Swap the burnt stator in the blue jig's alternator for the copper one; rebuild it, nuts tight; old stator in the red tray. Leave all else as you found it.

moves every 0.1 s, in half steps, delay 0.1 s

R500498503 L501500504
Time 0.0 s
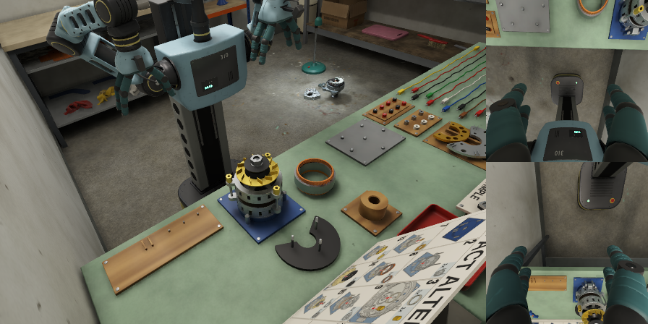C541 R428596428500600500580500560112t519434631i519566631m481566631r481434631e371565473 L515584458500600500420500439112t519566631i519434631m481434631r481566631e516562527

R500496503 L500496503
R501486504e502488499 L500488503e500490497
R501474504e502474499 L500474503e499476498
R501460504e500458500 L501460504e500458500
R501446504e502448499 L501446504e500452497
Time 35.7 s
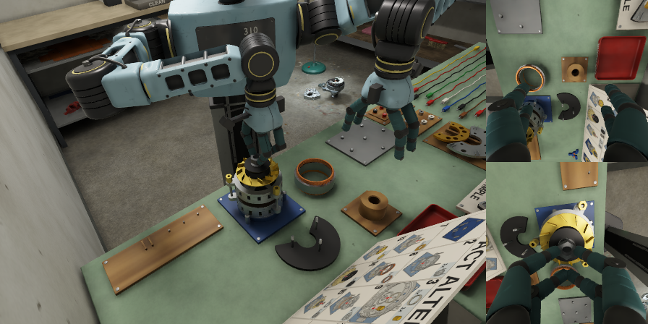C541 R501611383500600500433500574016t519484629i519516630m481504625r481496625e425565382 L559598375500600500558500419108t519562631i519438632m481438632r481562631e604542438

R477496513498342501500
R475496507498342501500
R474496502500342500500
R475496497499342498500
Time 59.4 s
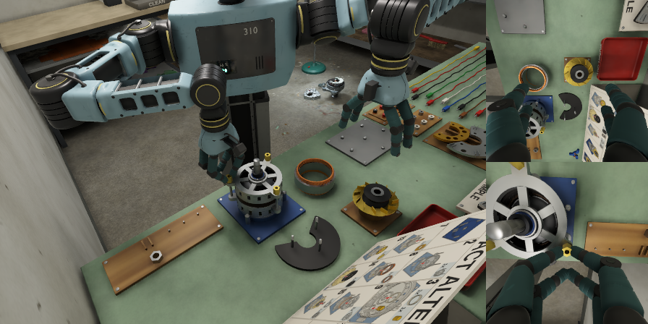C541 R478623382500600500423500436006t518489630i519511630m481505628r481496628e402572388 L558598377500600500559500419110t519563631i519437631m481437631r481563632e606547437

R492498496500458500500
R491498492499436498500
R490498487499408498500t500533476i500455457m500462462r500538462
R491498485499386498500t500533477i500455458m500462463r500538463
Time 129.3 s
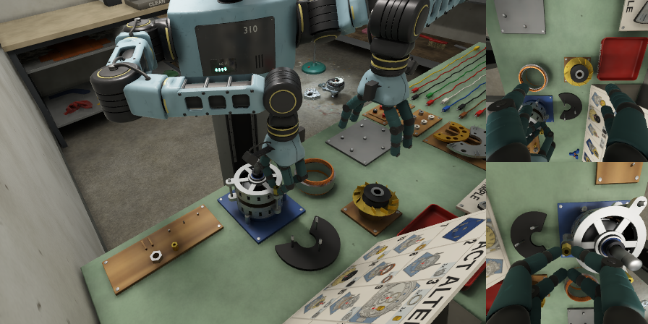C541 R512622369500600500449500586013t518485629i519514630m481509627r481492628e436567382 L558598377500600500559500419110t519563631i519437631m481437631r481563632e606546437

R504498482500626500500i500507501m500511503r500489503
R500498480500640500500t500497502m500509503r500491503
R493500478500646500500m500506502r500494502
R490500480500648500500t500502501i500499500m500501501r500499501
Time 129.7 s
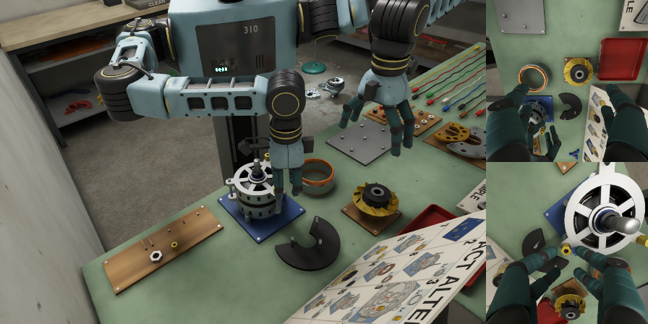C541 R512622365500600500518500598024t518479631i519520631m481519630r481481631e437567383 L558598377500600500559500419110t519563631i519437631m481437631r481563632e606546437

R485500481500648500500t500506498i500488497m500490498r500510497
R482498483498648501500t500505500i500496500m500497501r500504500
R480498487498648501500t500504501i500496501m500497501r500504501
R478498491500640500500t500503501i500498501m500498501r500502501
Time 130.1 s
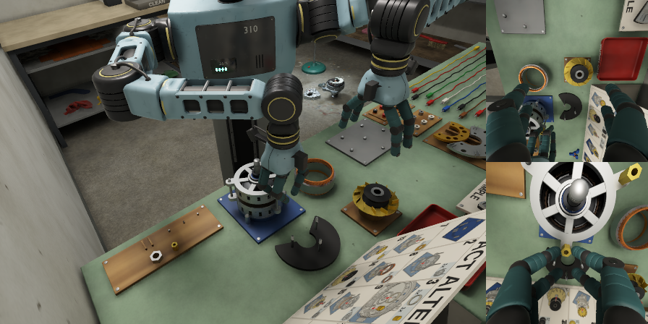C541 R510622362500600500584500555014t518484631i519515631m481515631r481485630e436567382 L558598377500600500559500419110t519563631i519437631m481437631r481563632e606546437

R484498495499600498500t500505500i500496500m500496500r500504500
R490500500500552500500t500500499i500499500m500495500r500504500
R496500501500514500500t500515493i500478489m500480490r500520490
R500500503500488500500t501528483i500461472m500463473r500537473
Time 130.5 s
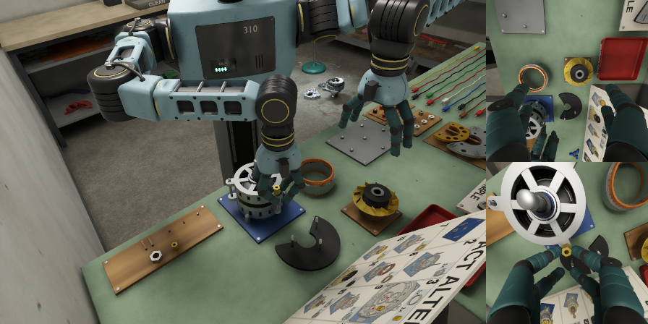C541 R508622361500600500599500516009t518487630i519512631m481507629r481493629e435567382 L558598377500600500559500419110t519563631i519437631m481437631r481563632e606546437

R506498505500448500500t501534476i500454458m500460461r500540461
R512498509500406500500t500532478i500456460m500463465r500537465
R515496513500374500500t499533477i500454457m500462463r500538463
R516496518500360500500t499534475i500453454m500461460r500539460
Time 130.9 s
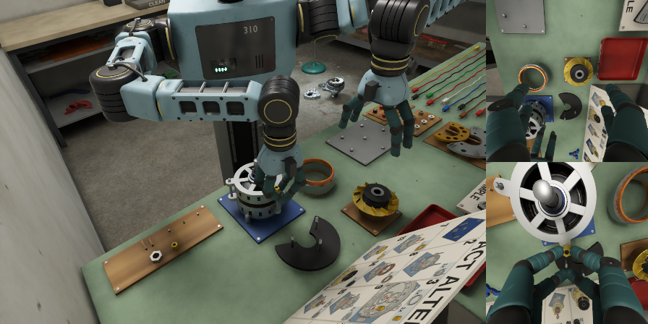C541 R510622362500600500585500553006t518489629i519511630m481505628r481496627e436567382 L558598377500600500559500419110t519563631i519437631m481437631r481563632e606546437

R513496520500354500500i500453453
R510496523500352500500
R507496525500352500500
R502496526500352500500
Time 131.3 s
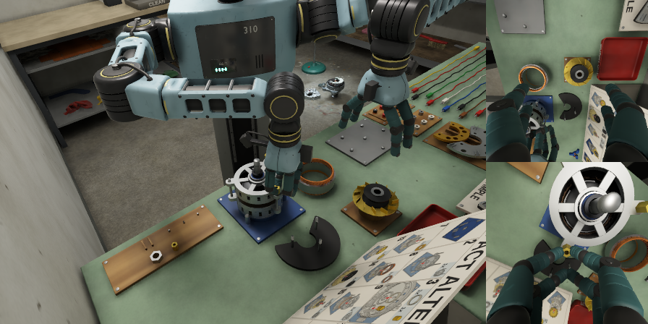C541 R512622365500600500520500598006t518489629i519511630m481505628r481496627e437567383 L558598377500600500559500419110t519563631i519437631m481437631r481563632e606546437

R497496525500352500500
R494496525500360500500t501528483i500460468m500467472r500533472
R493496518500402500500t500510496i500484493m500487493r500513493
R496496511500448500500t500499500i500501500m500501500r500499500
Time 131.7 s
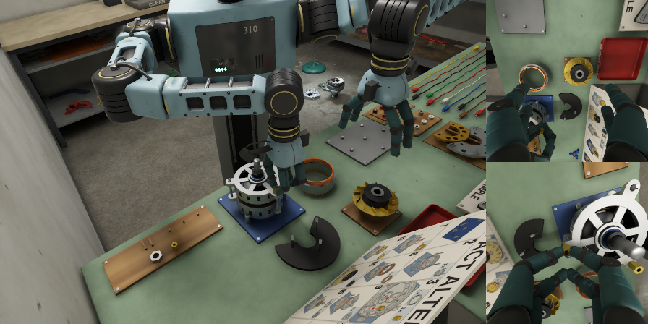C541 R511622368500600500448500586007t518488630i519511630m481505628r481495628e436567382 L558598377500600500559500419110t519563631i519437631m481437631r481563632e606546437

R499496506500486500500t499497500i500503500m500503500r500497500
R500498503500510500500t500496500i500504500m500504500r500496500
R502498496500552500500t500492500i500508499m500510501r500490501
R503500488499594498500t501492501i500507500m500511502r500489502
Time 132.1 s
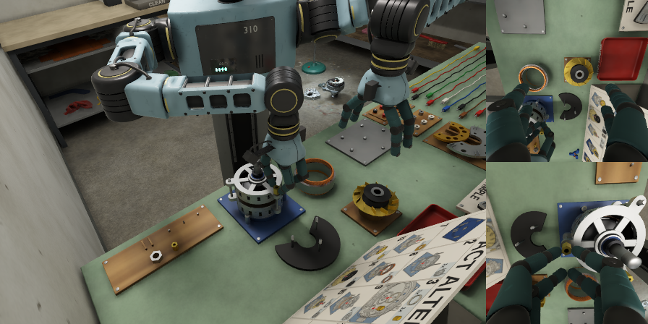C541 R512622369500600500449500586017t518483630i519516631m481510628r481490628e436567382 L558598377500600500559500419110t519563631i519437631m481437631r481563632e606546437

R503500480499626498500t501496501m500509502r500490502
R499500478500640500500m500506502r500494502
R494498479500646500500r500496501
R490498480500648500500t500501500r500499501
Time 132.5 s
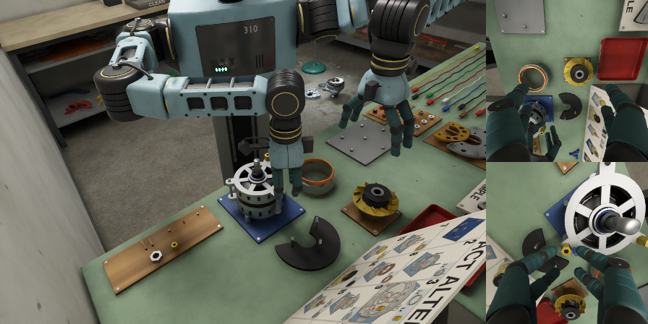C541 R512622365500600500518500598026t519479631i519521631m481520631r481480631e437567383 L558598377500600500559500419110t519563631i519437631m481437631r481563632e606546437

R487498483500648500500t500508498i500488497m500488497r500512497
R482498483500648500500t500504500i500496500m500496500r500504500
R480500487500648500500t500504501i500497501m500496501r500504501
R478500491500640500500t500503501i500498501m500498501r500502501
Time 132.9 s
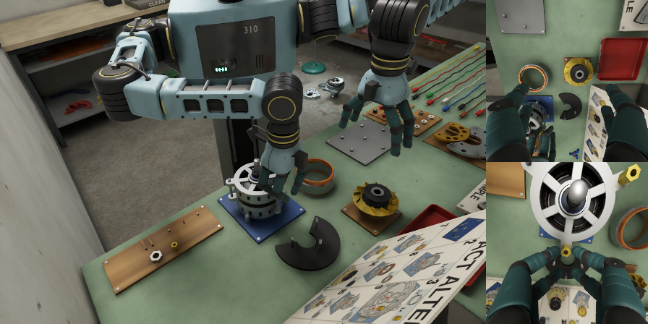C541 R510622362500600500584500555016t519484631i519516630m481514631r481486630e436567382 L558598377500600500559500419110t519563631i519437631m481437631r481563632e606546437

R484500495500600500500t500504501i500497501m500496501r500503501
R489498499500552500500t500505500i500496500m500496500r500504500
R496498501500514500500t500502500m500498500r500502500
R500498503500490500500t500516492i500477488m500478488r500522488
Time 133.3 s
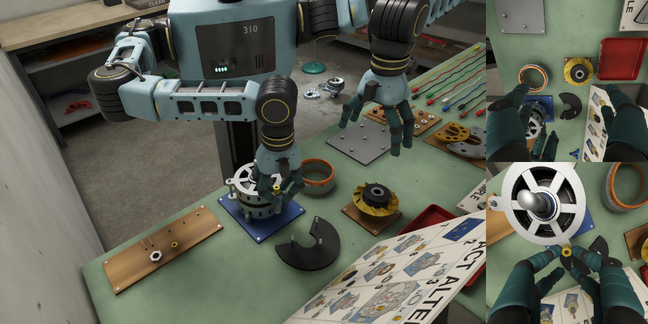C541 R508622361500600500599500516011t519487632i519514631m481511631r481489631e435567382 L558598377500600500559500419110t519563631i519437631m481437631r481563632e606546437

R506498505499448498500t500527483i500462473m500464473r500536473
R512498509499406498500t500527482i500462471m500467473r500533473
R517498512499374498500t500524485i500464475m500470478r500529478
R516496518500360500500t500525485i500463473m500469476r500531477
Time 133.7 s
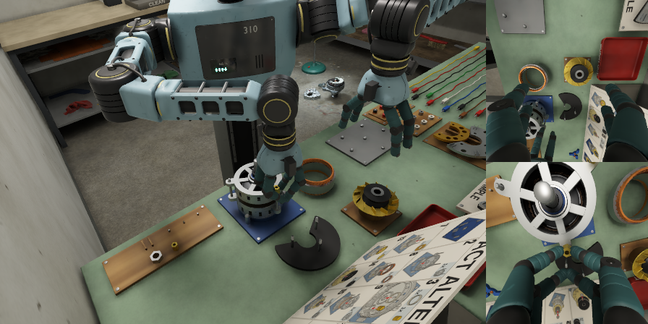C541 R510622362500600500585500553006t519489630i519511630m481505628r481495628e436567382 L558598377500600500559500419110t519563631i519437631m481437631r481563632e606546437

R514496522500354500500t499528482i500460467m500466470r500534471
R511496524500352500500t499529481i500458465m500464468r500535469
R507496525500352500500
R502496526500352500500t500530480r500536468
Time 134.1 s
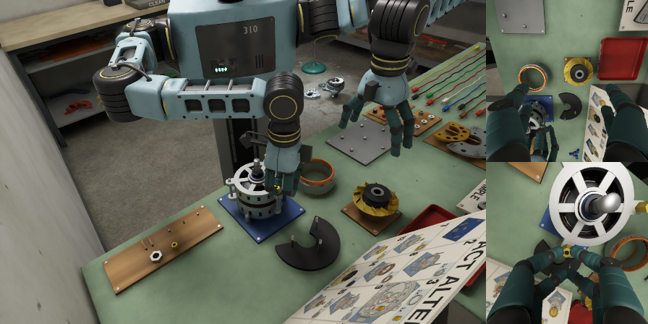C541 R512622365500600500521500598006t518489630i519511630m481504628r481495628e437567383 L558598377500600500559500419110t519563631i519437631m481437631r481563632e606546437

R498496527500352500500
R494496525500360500500
R493496520500398500500
R495496514500440500500
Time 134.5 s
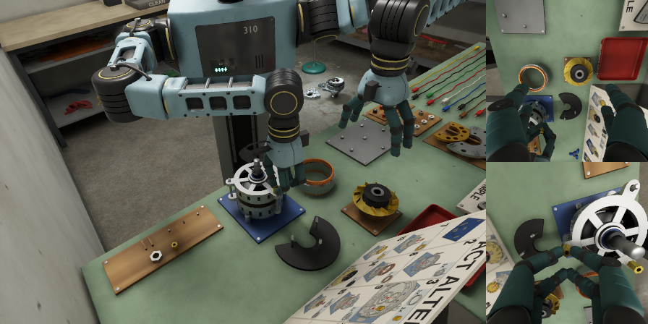C541 R511622368500600500448500586006t518489630i519511630m481505628r481495628e436567382 L558598377500600500559500419110t519563631i519437631m481437631r481563632e606546437

hold
hold
hold
hold
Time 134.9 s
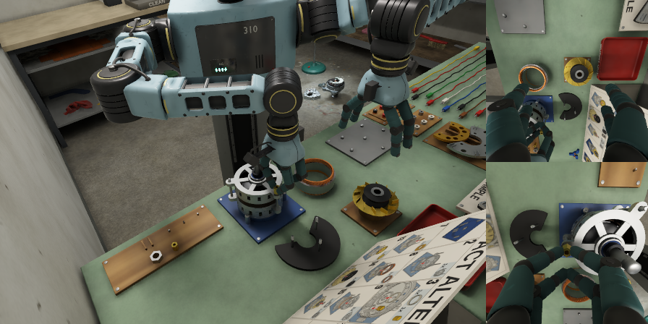C541 R511622369500600500439499579006t518489630i519511630m481505628r481495628e436567382 L558598377500600500559500419110t519563631i519437631m481437631r481563632e606546437

R500496503499506498500t500523487i500466476m500471478r500529478
R500496503499510498500t500508496i500487494m500489494r500511494
R500496503499512498500t500499500i500501500m500501500r500499500
R501498502500520500500t500497500i500503500m500503500r500497500
R504498495500554500500t500496500i500505500m500504500r500496500
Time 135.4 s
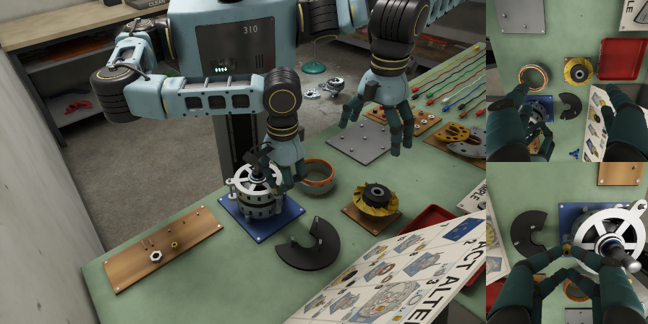C541 R511622369500600500442500581010t518487630i519513630m481507629r481493628e436567382 L558598377500600500559500419110t519563631i519437631m481437631r481563632e606546437

R503498488500594500500t500492500i500508500m500511501r500490501
R501498482500626500500m500511502r500489502
R499500478500642500500t500496501m500510502r500490502
R494500479500646500500i500502501
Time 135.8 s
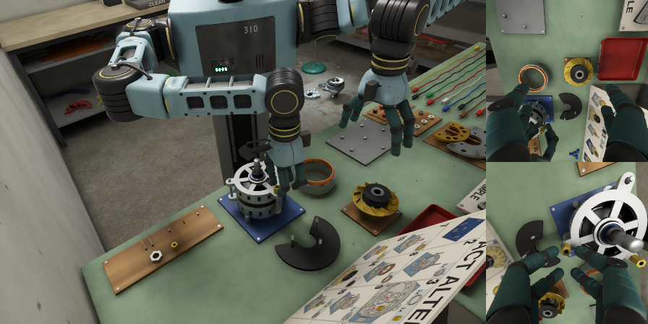C541 R512622367500600500488500599025t518479630i519520630m481516630r481484630e437567383 L558598377500600500559500419110t519563631i519437631m481437631r481563632e606546437

R491500479500648500500t500503501i500498501m500501501r500499501
R487498483500648500500t500507498i500489497m500488497r500511497
R482498483500648500500t500505500i500496500m500496500r500503500
R479498489500648500500t500505500i500496500m500496501r500503501
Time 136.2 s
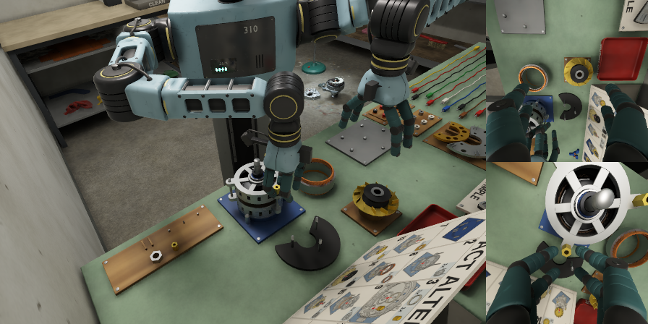C541 R511622363500600500564500577016t518483630i519516630m481514630r481486630e436567382 L558598377500600500559500419110t519563631i519437631m481437631r481563632e606546437

R478498491500640500500i500498502m500498502r500501502
R484498495500598500500t500504500i500497501m500497501r500503501
R490498497500552500500t501500500i500501500m500497500r500504500
R496500501500514500500t500514493i500477488m500478488r500522489
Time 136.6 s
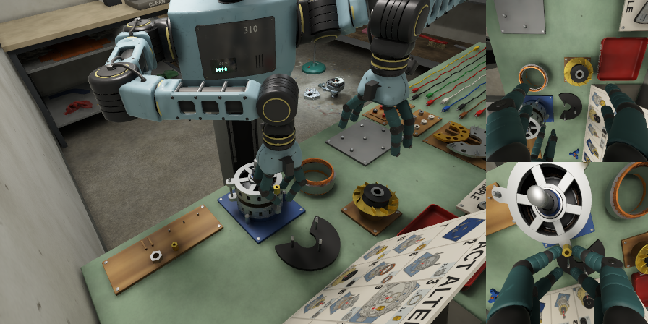C541 R508622362500600500598500520012t518487631i519514632m481512631r481487631e434567382 L558598377500600500559500419110t519563631i519437631m481437631r481563632e606546437

R500500503500490500500t500527483i500460471m500462471r500538472
R506498505500448500500t500532478i500455461m500460462r500539463
R512498509500406500500m500462464r500537465
R515496513500374500500t500532477i500455457m500461460r500539461
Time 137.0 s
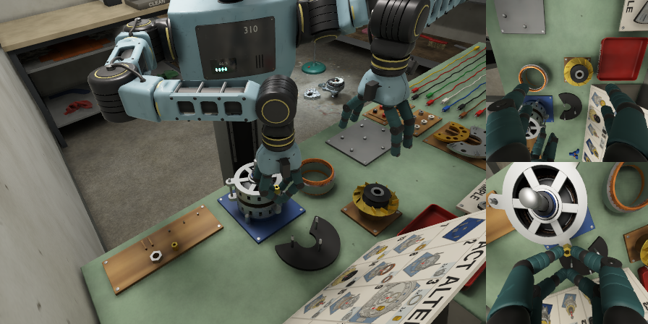C541 R509622362500600500595500530006t519490629i519512630m481504628r481495628e435567382 L558598377500600500559500419110t519563631i519437631m481437631r481563632e606546437

R516496518500360500500t500532476i500454455m500460459r500539460
R514496522499354498500
R509496525499352498500t500533476
R505496526500352500500m500460458
